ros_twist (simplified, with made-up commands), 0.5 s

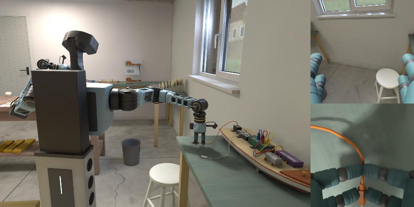R 163 -610 17, -1 -6 -100, -99 14 0, 0, tips 19 -5 110, 19 7 110, -19 11 108, -19 -11 108. L 453 177 370, 50 -83 -23, -86 -49 -10, 112, tips 19 66 131, 19 -66 131, -19 -66 131, -19 66 131. Camera -893 -456 476, 97 9 -22, 9 -100 2

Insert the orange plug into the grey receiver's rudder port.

right_twist: {linear: {x: -0.002, y: -0.036, z: 0.028}, angular: {x: -0.15, y: 0.02, z: 0.00}}
right_gripper: {position: 0.000}
right_thumb: {thumb_x: 0.000, thumb_y: 0.009, thumb_z: -0.008}
right_index: {index_x: 0.000, index_y: -0.014, index_z: -0.012}
right_middle: {middle_x: 0.000, middle_y: -0.016, middle_z: -0.011}
right_ring: {ring_x: 0.000, ring_y: 0.016, ring_z: -0.011}
left_twist: {linear: {x: 0.000, y: 0.000, z: 0.000}, angular: {x: 0.00, y: 0.00, z: 0.00}}
left_gripper: {position: 0.112}
left_thumb: {thumb_x: 0.000, thumb_y: 0.000, thumb_z: 0.000}
left_index: {index_x: 0.000, index_y: 0.000, index_z: 0.000}
left_middle: {middle_x: 0.000, middle_y: 0.000, middle_z: 0.000}
left_ring: {ring_x: 0.000, ring_y: 0.000, ring_z: 0.000}
